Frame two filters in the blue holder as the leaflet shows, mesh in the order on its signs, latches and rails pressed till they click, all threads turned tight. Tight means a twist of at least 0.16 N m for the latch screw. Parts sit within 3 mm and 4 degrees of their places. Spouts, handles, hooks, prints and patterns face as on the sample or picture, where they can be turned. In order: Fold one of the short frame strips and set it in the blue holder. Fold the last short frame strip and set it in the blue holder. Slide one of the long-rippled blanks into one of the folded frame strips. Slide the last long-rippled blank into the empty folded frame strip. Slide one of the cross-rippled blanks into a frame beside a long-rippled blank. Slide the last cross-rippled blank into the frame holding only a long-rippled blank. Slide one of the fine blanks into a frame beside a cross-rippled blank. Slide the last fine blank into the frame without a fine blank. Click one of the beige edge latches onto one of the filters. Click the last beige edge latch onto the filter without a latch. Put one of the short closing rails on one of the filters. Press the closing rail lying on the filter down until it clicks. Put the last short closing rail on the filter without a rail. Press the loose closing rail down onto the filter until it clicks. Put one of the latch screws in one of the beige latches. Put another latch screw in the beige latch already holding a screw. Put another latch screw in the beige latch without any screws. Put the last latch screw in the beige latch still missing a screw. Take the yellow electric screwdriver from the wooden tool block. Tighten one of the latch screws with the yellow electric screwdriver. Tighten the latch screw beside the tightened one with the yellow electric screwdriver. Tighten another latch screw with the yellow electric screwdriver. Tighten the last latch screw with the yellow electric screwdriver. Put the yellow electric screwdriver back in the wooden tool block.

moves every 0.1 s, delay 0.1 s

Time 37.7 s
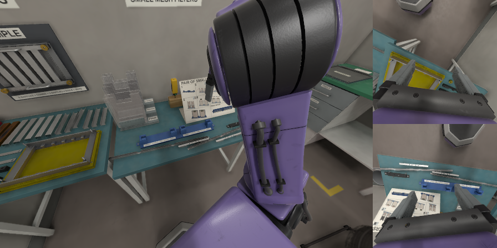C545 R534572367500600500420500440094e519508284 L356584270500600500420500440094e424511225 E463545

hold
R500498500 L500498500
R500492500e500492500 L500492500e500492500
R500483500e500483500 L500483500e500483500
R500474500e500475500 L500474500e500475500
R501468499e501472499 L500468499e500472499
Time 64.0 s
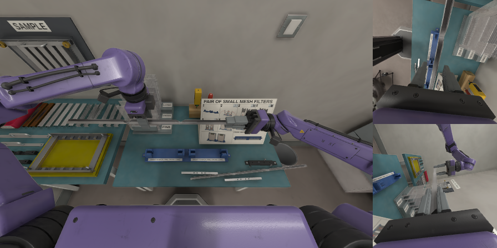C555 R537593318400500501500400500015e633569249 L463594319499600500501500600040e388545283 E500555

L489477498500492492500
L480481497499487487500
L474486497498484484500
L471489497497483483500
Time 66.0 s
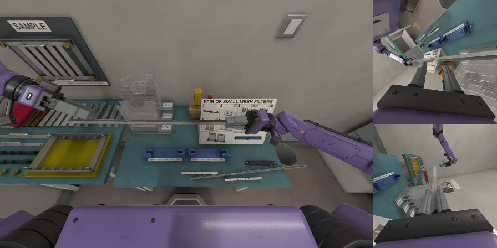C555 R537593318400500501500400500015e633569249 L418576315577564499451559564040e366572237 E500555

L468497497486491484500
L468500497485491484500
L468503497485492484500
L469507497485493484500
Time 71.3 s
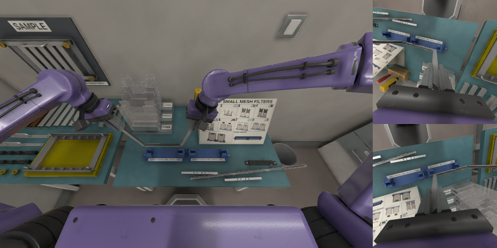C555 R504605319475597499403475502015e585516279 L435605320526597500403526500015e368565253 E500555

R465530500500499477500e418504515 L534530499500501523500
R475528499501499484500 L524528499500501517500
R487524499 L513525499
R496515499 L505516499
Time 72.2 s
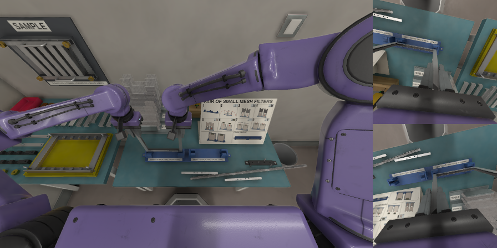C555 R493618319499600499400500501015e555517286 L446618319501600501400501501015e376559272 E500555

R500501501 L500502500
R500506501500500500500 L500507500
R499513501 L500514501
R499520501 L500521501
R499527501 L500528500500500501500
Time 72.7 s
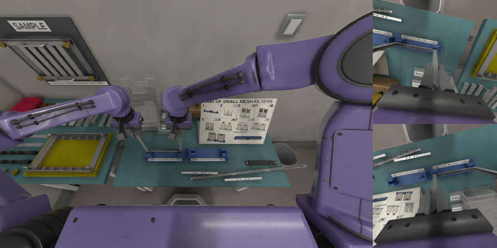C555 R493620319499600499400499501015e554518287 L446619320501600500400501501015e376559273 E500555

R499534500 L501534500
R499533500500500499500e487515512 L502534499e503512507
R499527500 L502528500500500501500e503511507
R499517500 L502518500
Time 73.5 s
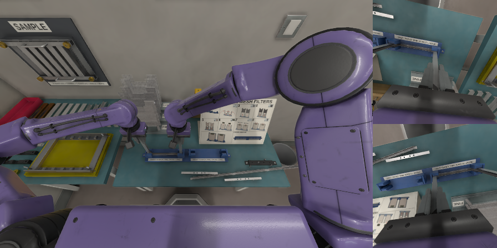C555 R492635319500600499400500501015e548524292 L446634320500600501400500501015e376564275 E500555

hold
R499501501500500499517 L501503500499500501517
hold
hold
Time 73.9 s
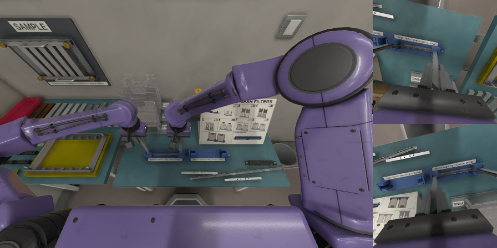C555 R492635319500600499400500501015e548524292 L446635320500600500400500501032e377564276 E500555

hold
hold
L499500500
hold
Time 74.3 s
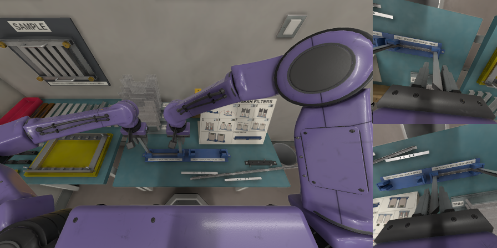C555 R492635319500600499400500501032e548524292 L447635320499600500400499501032e377564276 E500555

R501499500500500500500
R501488500 L500489500
R501469500 L500469500
R500450500 L500450500
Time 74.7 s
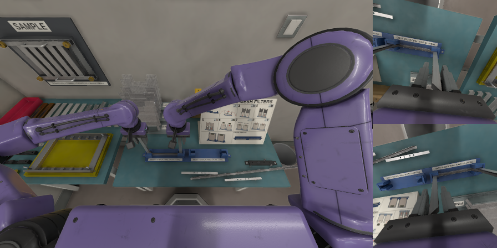C555 R492633319501600499400501501032e549523290 L446633319499600500400499501032e377563275 E500555

R500440499e521478482 L500440500e499480493
R500448499 L501448499e500483495
R501468499 L501468500
hold
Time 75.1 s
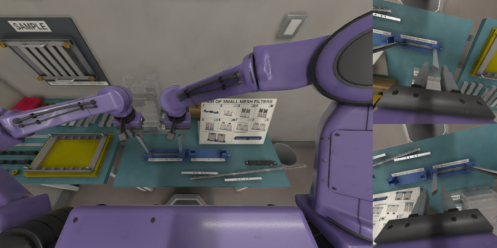C555 R492615319500600499400500501032e555516285 L446615320499600501400499501032e377557273 E500555

R500497501 L500497501
hold
hold
L500500499
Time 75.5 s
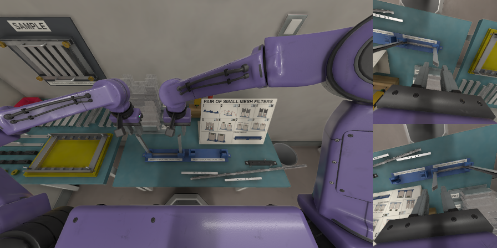C555 R492613319500600499400500501032e556516284 L447613319499600500400499501032e377556273 E500555

hold
B496500500
B483500500
B468500500
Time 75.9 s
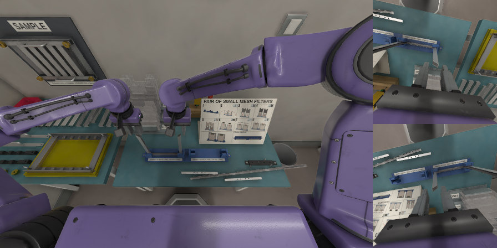C555 R492613319501600499400501501032e555516284 L446613319499600500400499501032e377556273 E500555

B459500500
B461500500
B473500500
hold
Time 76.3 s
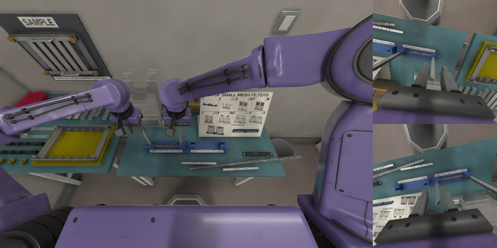C555 R492613320501600499400501501032e555516286 L446613320499600501400499501032e377556275 E500555

hold
hold
hold
hold
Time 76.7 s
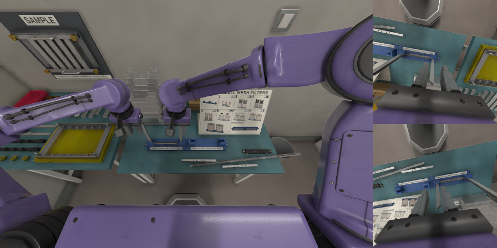C555 R492614319501600499400501501032e556516283 L446614319499600500400499501032e377556271 E500555

hold
hold
hold
hold
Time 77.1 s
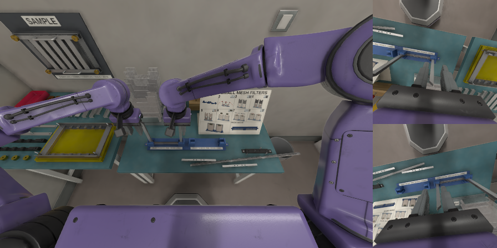C555 R492613319501600499400501501032e555516285 L446613320499600500400499501032e377556274 E500555

hold
hold
R514508498500492500490
R528517498500484500500
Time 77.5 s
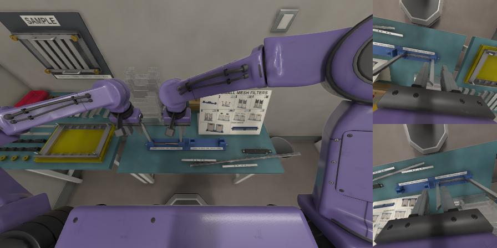C555 R492613319501600499400501501032e555516285 L446613320499600500400499501032e377556273 E500555

R540524497500478500500
R544525496500477501500
R544525495500476500500e538510507
R543525494500476500500
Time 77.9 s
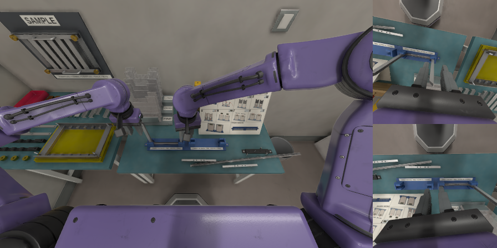C555 R503620318500600499402500480022e564517286 L446613319499600500400499501032e377556273 E500555

R543525495500476500500
R543525496500476500500
R543525496500477500500
R543525495500477500500e537516501
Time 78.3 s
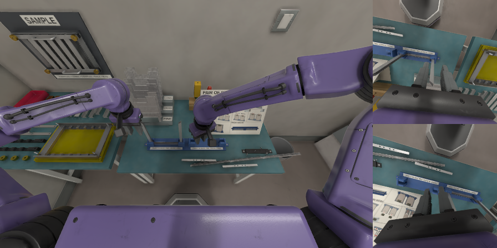C555 R518628317500600499411500454022e577521288 L446613319499600500400499501032e377556273 E500555

R543525495500476500500e538518500
R543525495500476500500e538520498
R543525496500476500500e537520495
R543525495500476499500e536521493
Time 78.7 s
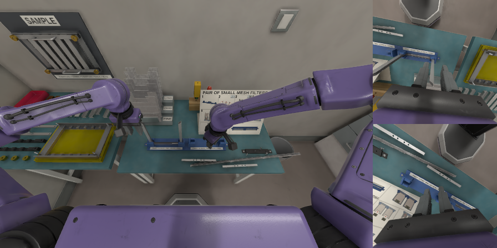C555 R532637315500600499428499431022e590527288 L446613319499600500400499501032e377556273 E500555

R543525495500476499500
R543525495501476499500
R543526495500477500500
R543526496500477500500
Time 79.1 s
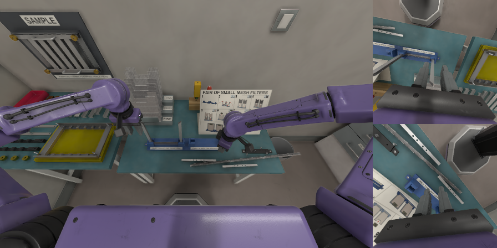C555 R548646314500600500453500412022e605536284 L446613319499600500400499501032e377556273 E500555

R543526496500477500500e534524482
R543526496500476500500e533524480
R543526495501476500500e530525479
R542527496501476499500e527523479
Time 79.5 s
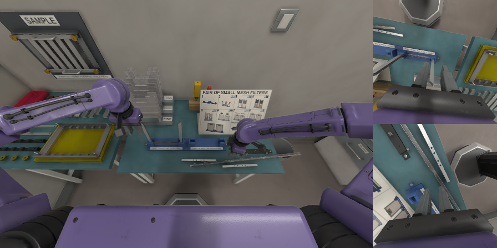C555 R563655312499600499479499402022e616544277 L446613319499600500400499501032e377556273 E500555

R540529495500476499500
R536531496500477499500
R525529498500484500500
R513525499
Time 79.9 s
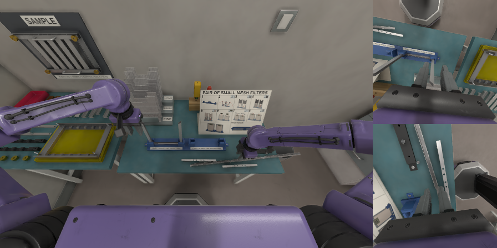C555 R576665311500600500506500400022e622552273 L446613319499600500400499501032e377556273 E500555

R504516499
hold
hold
hold
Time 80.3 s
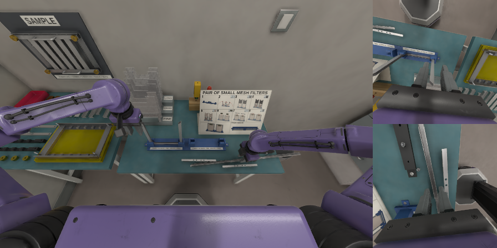C555 R578671311500600500510500401022e622554274 L446613319499600500400499501032e377556273 E500555

hold
R500507501
R500515502
R500518502
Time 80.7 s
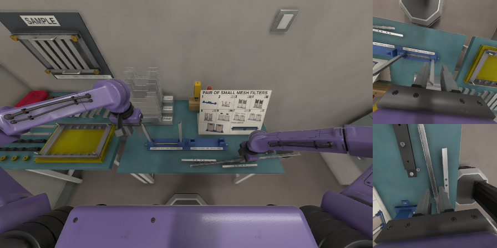C555 R578672311500600500510500400022e622554275 L446613320499600500400499501032e377556273 E500555

R500517501e496510509
R500515500e497510507
R500514499e498508506
R500509500e497506505
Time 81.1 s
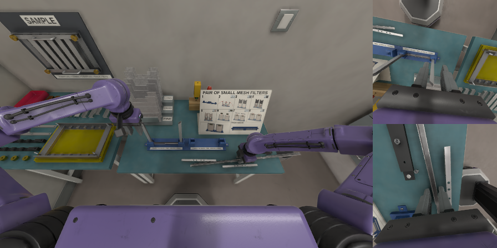C555 R578678311500600500510500400022e620558279 L446613319499600500400499501032e377556273 E500555

Re499503502
hold
R500500500
hold
hold
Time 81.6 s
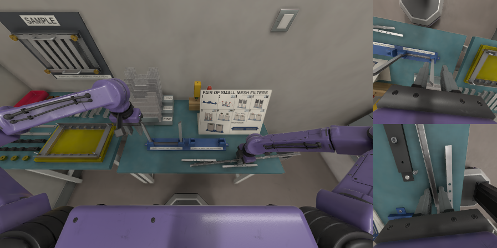C555 R578679311500600500510500400022e619558279 L446613320499600500400499501032e377556273 E500555

R500500500500500500479
hold
hold
hold
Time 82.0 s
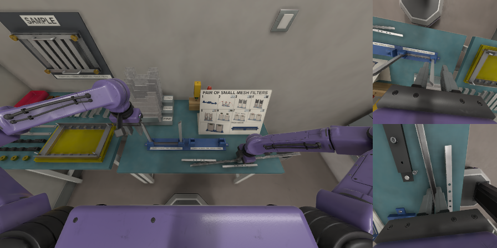C555 R578679311500600500510500400010e619558279 L446613319499600500400499501032e377556273 E500555

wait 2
R500480500 L502493500500500492505
R498461501 L504485500500500484500
R489447505e506473481 L504479500500500478500
R478444508500501499500e497472491 L504477500500500476500
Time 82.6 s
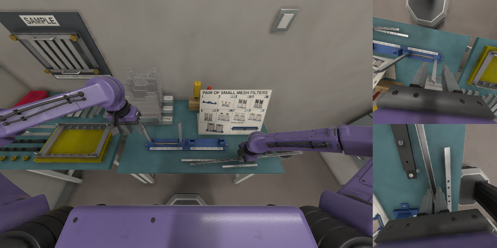C555 R577669312499600500510501400010e621553274 L447609319513599500401513501037e374558268 E500555

R469446512e489471501 L503477502500500475500
R464448516499502499500e484471507 L503477504500500475500
R462450517499502500500 L502477506500500475500
R461450516 L501476506500500475500
